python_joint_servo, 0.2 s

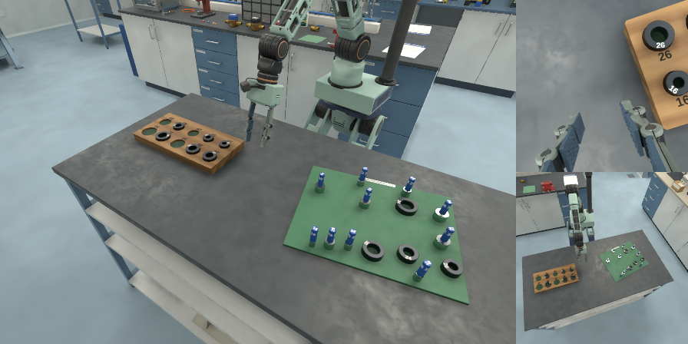R joints 10 27 8 105 -3 30 -5, 594 -20 96, 32 2 -95, 9 -100 1, 51. Torso joints 335. Base. Camera 1169 498 617, -57 -50 -65, -66 75 -1
arm.servo_j([0.171, 0.465, 0.146, 1.830, -0.056, 0.530, -0.095])
arm.gripper.move(0.051)
torso.move(0.335)
base.move(0.000, 0.000, 0.000)

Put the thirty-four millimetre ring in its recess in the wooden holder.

arm.servo_j([0.039, 0.430, 0.116, 1.896, -0.091, 0.477, 0.035])
arm.gripper.move(0.063)
